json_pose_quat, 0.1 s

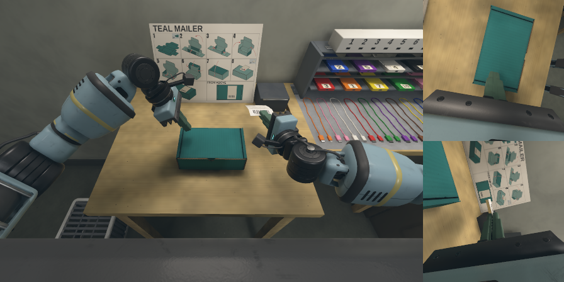R 562 -162 988, 95 23 -20, 21 0 98, 0. L 537 78 964, 1 -41 -91, -100 -1 0, 0. Base. Head 0 52. Camera 148 0 1381, 62 0 -78, 0 -100 0
{"right": {"position": [0.562, -0.162, 0.988], "rotation": [0.378, 0.493, 0.597, 0.508], "gripper": 0.000}, "left": {"position": [0.537, 0.078, 0.964], "rotation": [0.148, 0.696, -0.687, 0.151], "gripper": 0.000}, "base": [0.000, 0.000, 0.000], "head": [0.000, 0.900]}

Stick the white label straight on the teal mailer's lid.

{"right": {"position": [0.521, -0.122, 0.987], "rotation": [0.380, 0.496, 0.595, 0.506]}, "head": [0.003, 0.900]}
